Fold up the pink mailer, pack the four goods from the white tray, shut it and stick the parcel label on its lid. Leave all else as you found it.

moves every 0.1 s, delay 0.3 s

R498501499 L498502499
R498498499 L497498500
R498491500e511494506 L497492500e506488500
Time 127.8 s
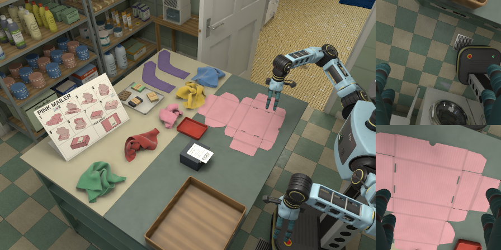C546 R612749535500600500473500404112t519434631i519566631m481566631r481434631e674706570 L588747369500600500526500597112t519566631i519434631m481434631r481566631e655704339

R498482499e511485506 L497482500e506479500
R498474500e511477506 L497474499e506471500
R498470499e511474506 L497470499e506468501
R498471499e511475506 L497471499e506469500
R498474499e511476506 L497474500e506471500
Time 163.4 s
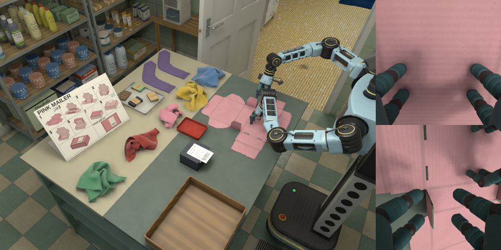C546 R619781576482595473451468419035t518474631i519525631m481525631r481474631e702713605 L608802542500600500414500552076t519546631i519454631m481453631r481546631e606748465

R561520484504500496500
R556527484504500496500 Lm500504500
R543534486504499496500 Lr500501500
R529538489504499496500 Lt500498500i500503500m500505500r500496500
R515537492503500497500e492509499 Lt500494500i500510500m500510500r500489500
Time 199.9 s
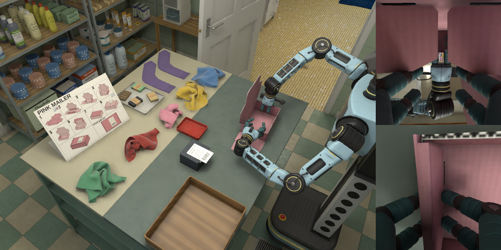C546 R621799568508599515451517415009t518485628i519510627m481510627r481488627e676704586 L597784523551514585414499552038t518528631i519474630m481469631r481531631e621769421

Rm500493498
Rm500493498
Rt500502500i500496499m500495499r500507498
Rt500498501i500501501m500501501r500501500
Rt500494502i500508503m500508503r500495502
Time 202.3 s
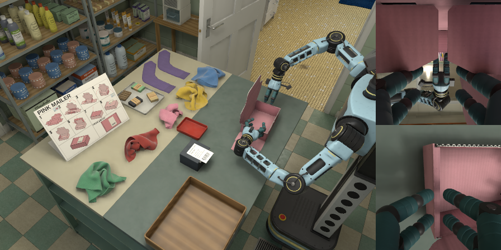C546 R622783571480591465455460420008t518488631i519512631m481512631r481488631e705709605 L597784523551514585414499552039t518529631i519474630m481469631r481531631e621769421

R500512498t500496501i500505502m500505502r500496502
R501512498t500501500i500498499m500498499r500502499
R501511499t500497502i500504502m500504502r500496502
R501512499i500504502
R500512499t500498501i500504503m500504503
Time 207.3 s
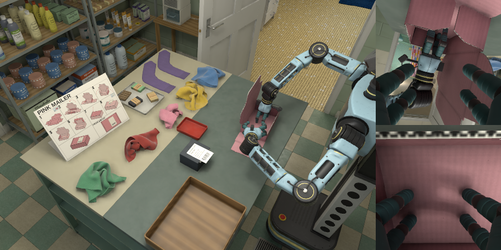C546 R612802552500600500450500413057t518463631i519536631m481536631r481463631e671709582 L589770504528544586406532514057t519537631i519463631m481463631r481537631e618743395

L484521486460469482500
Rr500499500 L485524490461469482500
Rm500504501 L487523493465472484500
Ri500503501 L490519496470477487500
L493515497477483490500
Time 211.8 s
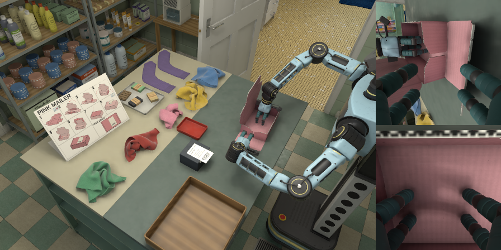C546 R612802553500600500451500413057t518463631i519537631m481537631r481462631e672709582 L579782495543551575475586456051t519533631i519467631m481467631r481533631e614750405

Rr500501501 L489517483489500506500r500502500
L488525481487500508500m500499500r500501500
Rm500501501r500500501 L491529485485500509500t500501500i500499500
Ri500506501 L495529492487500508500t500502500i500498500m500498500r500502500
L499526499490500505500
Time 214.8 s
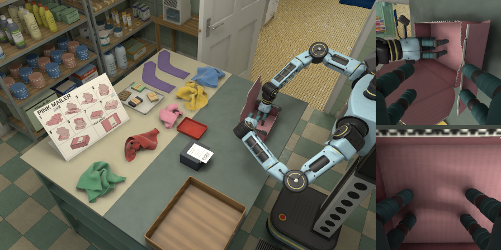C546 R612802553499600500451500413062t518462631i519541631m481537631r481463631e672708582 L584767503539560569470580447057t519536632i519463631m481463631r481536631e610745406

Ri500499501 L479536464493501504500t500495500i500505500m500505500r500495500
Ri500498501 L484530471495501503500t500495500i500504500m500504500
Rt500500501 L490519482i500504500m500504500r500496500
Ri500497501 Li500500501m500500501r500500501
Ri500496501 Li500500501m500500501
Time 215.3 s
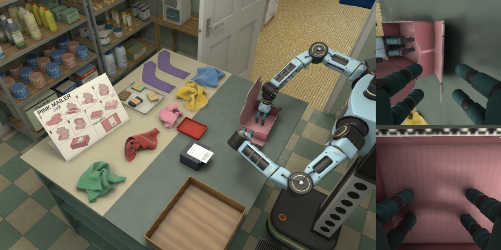C546 R612802552500600500451500413062t518462631i519540631m481537631r481462631e671708582 L574779487535570562465571439036t519526631i519474631m481474631r481526631e612743402

Li500499500m500499500r500501500
Ri500495501m500501501
L500502502
Ri500494500 L501508502
Rt500501500i500494500 L501516503499500500500
Ri500493500 L502522503
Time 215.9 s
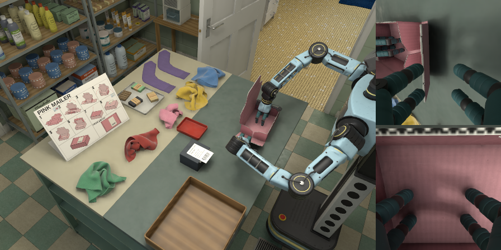C546 R612802552500600500451500413062t518462631i519540631m481537631r481463631e671709582 L573781485535572561464570438035t519526631i519474631m481474631r481526631e612742401

L502526505500499500500
Ri500492500r500501501 L507528513507499496500
L513526523515499492500
Rt500502501i500491500m500502501 L520515534520500488500
L523501541522500488500
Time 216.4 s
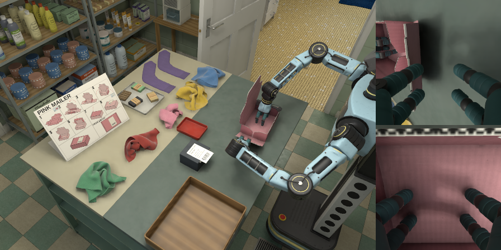C546 R612802552500600500451500413062t518462631i519540631m481536631r481463631e671708582 L574790486535570562465571439035t519526631i519474631m481474631r481526631e612746403

Rt500503500i500490499 L524491543519500490500
Rr500501500 L523487541515499492500
L522489538510499494500
Rm500502500 L521492536507500495500
Ri500499500 L519497533506500496500
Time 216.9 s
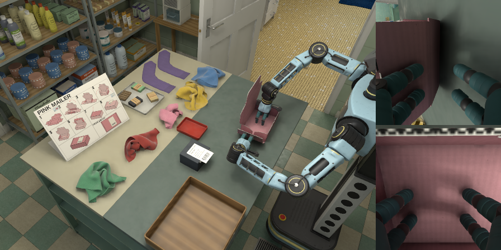C546 R612802553500600501451500413054t518463631i519533631m481537631r481464631e671708581 L583791502544545578478589461035t519526631i519474631m481474631r481526631e615756409

Rt501502500i500501501r500499500 L517500529505500497500
Ri500503501 L513503524502500499500
Ri500504501m500501501 L511503519497500502500
Rt500502500i500505501r500498500 L508503515486500509500m500501501
Ri500507501 L507504512474500515500i500500501
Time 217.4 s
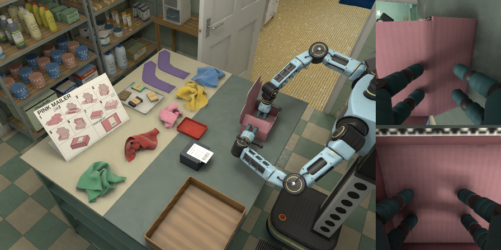C546 R612802553500600501451501413051t519463631i519531630m481538631r481464631e671708581 L591789516546536581483593469035t519526631i519475631m481474631r481526631e616761414

Ri500508501 L507505512466500520500e477478511
Ri500509501 L506506511462500521500
Ri500510501r500498500 L505506510463500521500
Ri500511501 L503505508465499521500
Rt500501501i500511502r500497501 L502506507466499521500i500502500
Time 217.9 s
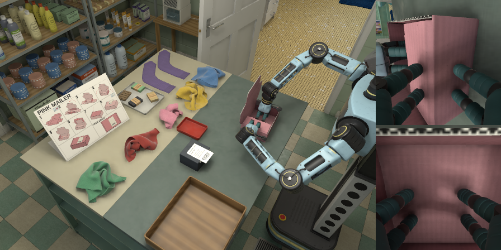C546 R612802553500600500451500413052t519463631i519532630m481538631r481464631e672709582 L594791520537568564467574441036t519525631i519473631m481473632r481526631e609755418

Ri500511502 L502506507466499520500
Ri500511501m500500501 L501507506469500519500m500502499
Ri500512501m500499501r500497500 L501508505472500517500m500502499
Rr500496500 L501507503478500514500i500502499m500502499
Rt500499500i500512501 L500507502482499510500
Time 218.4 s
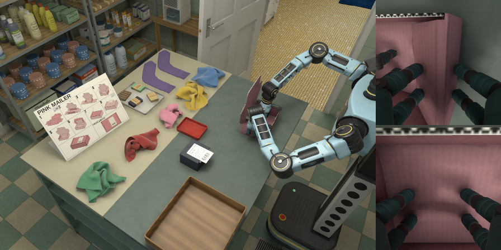C546 R612802553500600500451500413053t519464631i519534631m481538631r481464631e672709582 L595794522514596523452527416035t519526631i519474632m481474632r481526631e601749435

Ri500512500r500499500 L499505501489499507500r500499501
Rt499498500m500498500r500501500
Ri500512500m500497500r500502500 L499502499
Ri500507500r500503500 L499502499499500500500t500499500r500498500
Rt499500500r500502500 Li500500501r500499499
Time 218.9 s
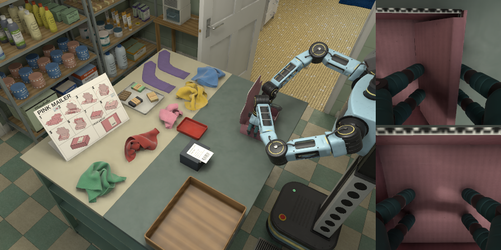C546 R612802553500600500451500413060t519464631i519540631m481538631r481460631e672709582 L595796523500600500451500413034t519526631i519476631m481475631r481526632e601747447

Rt500504500i500495500m500493500r500507500
Rt500507499i500488499m500488499r500512499 Li500499500
Lt500491498i500514496m500513497r500485496
L498502498t500482494i500528489m500527490r500471489
Rt500501501m500493500r500507500 L498502497t500474489i500538480m500538481r500461480
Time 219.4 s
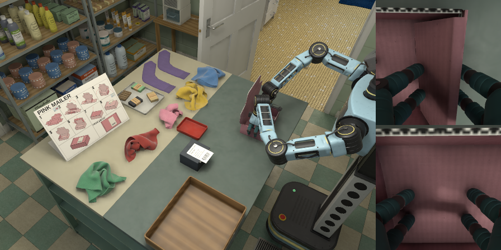C546 R612802553500600500451500413057t518466630i519540631m481537631r481463631e671708582 L595796523500600500451500413034t519525631i519475631m481476631r481525631e601747447

Rt500498501i500494500m500497500r500503500 L499501498i500529484m500529484r500465480
Ri500496500m500499500r500501500 L499500499501500500500i500525486
Rt500497500i500498500m500500501r500499500 L499499499502500499500i500520489m500521488r500470482
Rt500497501i500499501m500502501 L499498498504500498500t500481491i500521488m500522488r500468481
Rt500496501i500500501r500498501 L499498497506500496500
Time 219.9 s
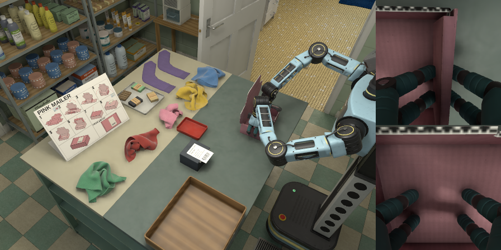C546 R612802552500600500451500413050t518468630i519535630m481532630r481468630e671708581 L594797521500600500451500413003t519513627i519494625m481493626r481513628e601747446

Rm500503501 L498498497508500495500
Rr500497501 L498498498510500494500i500524486m500525485
Ri500500501 L499498498512500493500
L499498498513500493500t500484492i500526484m500526483
L499498498512500493500
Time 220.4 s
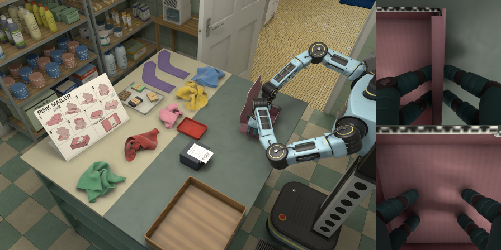C546 R612802552500600500450500413051t518469630i519536631m481533630r481468631e671708581 L593797520505599509451510413003t519511627i519491627m481491628r481510628e601748440

Ri500501500 L499498498509501495500
L499498499506501496500
Li500528482m500528481r500472482
hold
Rm500503501
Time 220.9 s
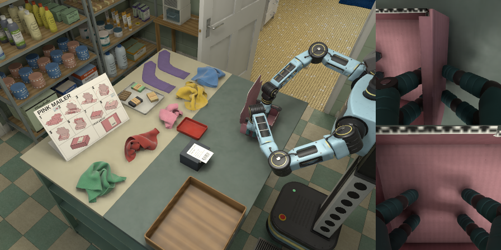C546 R612802552500600500450500413051t518468631i519536630m481533631r481468631e671708581 L593797520514596524453528416004t519510627i519490628m481490628r481510628e602750433

hold
Rt500495501
L500498500499500501500t500487494i500525484m500526483r500474484
L500499500494500504500t500491497i500521489m500521488r500479489
L501501501487500507500t500494498i500517491m500517491r500483492
L501502502481500511500t500495498i500514492m500515492r500486493
L501504502478500512500t500496499i500512494m500513494r500488495
L501505502479500512500t500497499i500511495m500511494r500489495
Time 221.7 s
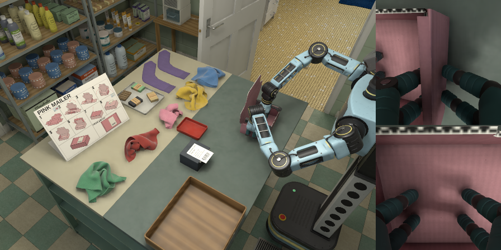C546 R612802552500600501450500413051t518468631i519536630m481533631r481468631e671708581 L593797520512597521452524416004t519510628i519490629m481490629r481510628e602749435

L501507502481500511500t500497499i500509496m500510495r500490496
L501508501484500509500t500497499i500508497m500509496r500490496
L500508501487500507500t500497499i500507498m500508497r500491496
L500508500t500497499i500506498m500506498
Li500505498
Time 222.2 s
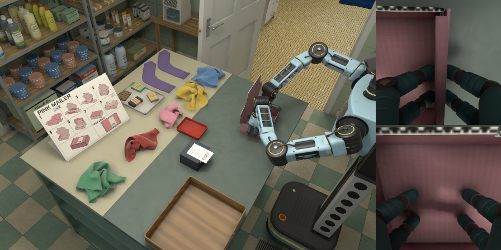C546 R612802552500600501450500413051t518469631i519536630m481533631r481467631e671709581 L593797520495600491451490413005t519512628i519491627m481491627r481511629e601746449

L500507499498500501500
L499506499t500497499m500505498
Li500504499
hold
hold
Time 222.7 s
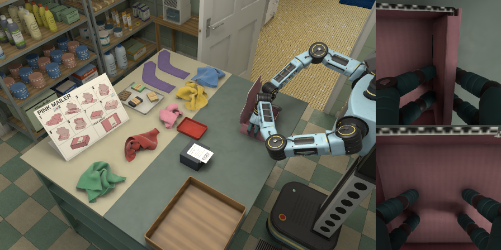C546 R612802552500600501450500413051t518469631i519536630m481533631r481467631e671709581 L593798520491598485452482414005t519512629i519491627m481491627r481512629e601746453

Lt500499499i500502499m500503499r500495498
Lt500501500i500501500m500500501r500501500
Lt500502500i500498500m500498500r500502500
Li500499500
hold
hold
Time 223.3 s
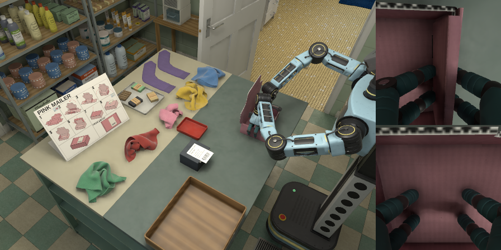C546 R612802552500600501450500413051t518469631i519536630m481533631r481467631e671709581 L593799520491598484452482414008t519514628i519490628m481489628r481513629e601746453

Lm500501500
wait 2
L500485500508500495500
L500469500516500491500i500501499
L500457499520500489500
L499457499519500489500t500501502i500494503m500493503r500500502
L498466496521500488500t500501503i500493504
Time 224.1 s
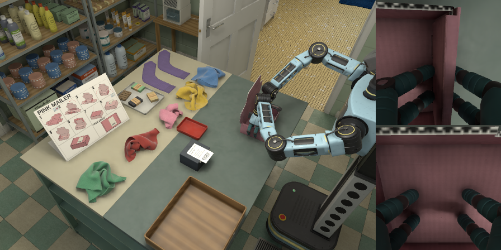C546 R612802552500600501450500413051t518469631i519536630m481533631r481467631e671708581 L593793520497600495451494413010t519514628i519489627m481488628r481514629e600746449

L496477494525500485500t500500502i500493503m500494503r500499502
L496490493528501483500t500497501r500497501
L496499494527500484500t500499500i500500501r500501500
L497505496520500489500t500493497i500512496m500511496r500490496
L499508499t500497500i500504500m500505500r500498500
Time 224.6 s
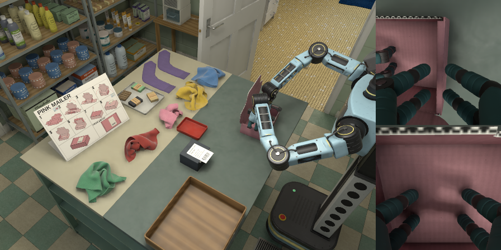C546 R612802552500600501450500413051t518468631i519536630m481533631r481467631e671708581 L593782519514596524453528416017t519515631i519482631m481482631r481513631e600746433

L500510501i500504501
L501511503i500501502m500501502
L501512502t500497499i500504499m500504499r500496499
L501512501t500489495i500516493m500516493r500484493
L501511501t500501500i500501500m500501500r500501500
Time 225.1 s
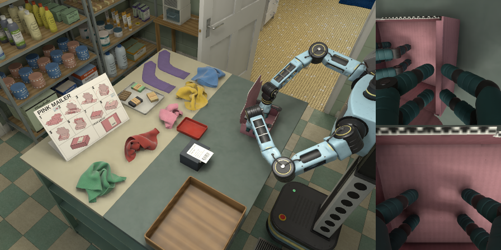C546 R612802552500600501450500413051t518468631i519536630m481533631r481467631e671708581 L592785518523589541456546423007t519511631i519488631m481487631r481510631e603749425

L501511501r500505501
L500511501t500505502m500499502r500506502
L500511501t500502501i500501500m500500501r500502501
L499507500499500500500t500497499i500508497m500507497r500494498
L500502499t500493497i500513494m500513494r500489495
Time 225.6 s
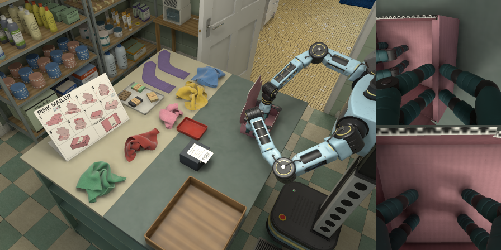C546 R612802552500600501450500413051t518468631i519536630m481533631r481467631e671709581 L593789519523588541456547423010t519511631i519485632m481485632r481511631e604750425

L500493499i500513495m500512495r500490496
L500484500t500495498i500512496r500492497
L500476500i500512495m500512495r500491497
L500471500i500513494
L501481500i500506498m500505498r500495498
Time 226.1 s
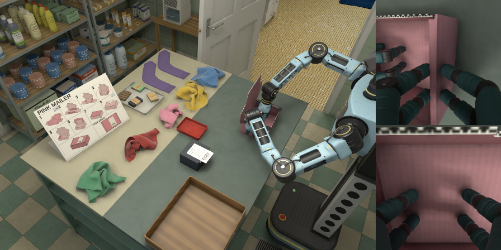C546 R612802552500600501450500413051t518469631i519536630m481533631r481467631e671708581 L593789519523589540457546423007t519509630i519486632m481486632r481509630e604750425

Lt500504502i500496502m500497502r500506502
L500497501
hold
Li500498501
hold
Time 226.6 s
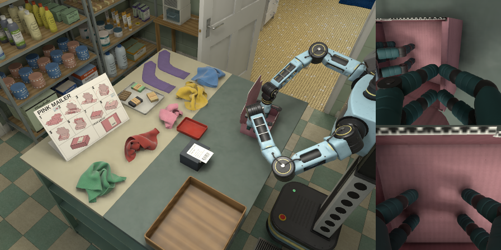C546 R612802552500600501450500413051t518468631i519536630m481533631r481467631e671708581 L592781518523589541457547423002t519509631i519491630m481491630r481509630e602747425

R503501502 L500495499t500512500i500488500m500488500r500512500
R503486502 L500486494t500524500i500476500m500476500r500524500
R503466502 L499475486t500533500i500466500m500466500r500533500
R502445500t500498500m500503500r500497500 L498466478t500534500i500465500m500465500r500535500
R506435502m500502500r500498500 L495463471499505501500
R511433507 L492464467496513503500t500511499i500486499m500486499r500514499
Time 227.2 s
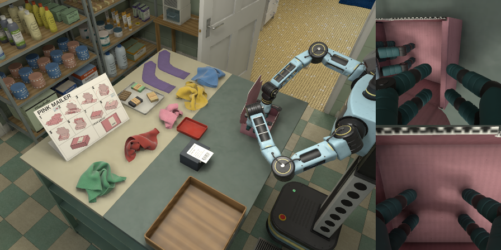C546 R612800553500600501450501413056t518464631i519536631m481535631r481465631e673706582 L592779518523589540457546423037t519528632i519475631m481475631r481526632e602746423

R520440517 L488470464493520505500
R531452529 L484474463492524506500
R541467539 L483478462491526507500
R548481545e552488530 L483480460491527507500e495479497
R551490547e554494529 L483481459491528507500e496474494
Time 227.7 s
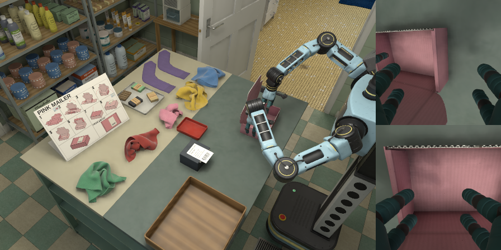C546 R616775556499600501450500413057t518463631i519536631m481537631r481463631e683693588 L588765504524591533444541428094t519556631i519445631m481445631r481555631e601738419

R552494547e556499526 L482481458491528507500e497470492
R553496547e559510526 L481481458491527507500e498469491
R553497547e562521525 L481481458491527507500e499470491
R553498548e563531522 L482481458491527507500e501472491
R552498548e562532516 L482481459491527507500e503474490
